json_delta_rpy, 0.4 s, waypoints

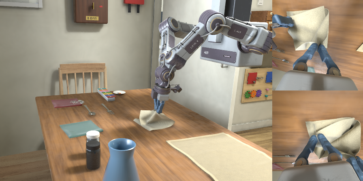R 393 -19 57, 8 0 -100, -27 96 -2, 1. L 443 80 89, 0 -21 -98, 21 96 -21, 2. Base. Camera 993 1073 463, -39 -89 -25, -92 39 3

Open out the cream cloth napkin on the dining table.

{"right": {"position": {"x": 0.7, "y": -0.7, "z": 3.0}, "rotation": {"roll": 0.2, "pitch": -0.3, "yaw": 0.9}, "grip": 0.00}, "left": {"position": {"x": -0.2, "y": 0.4, "z": 1.7}, "rotation": {"roll": 0.3, "pitch": 0.2, "yaw": 0.2}, "grip": 0.07}, "base": {"forward": -0.2, "left": 0.3, "turn_left": 0.0}}
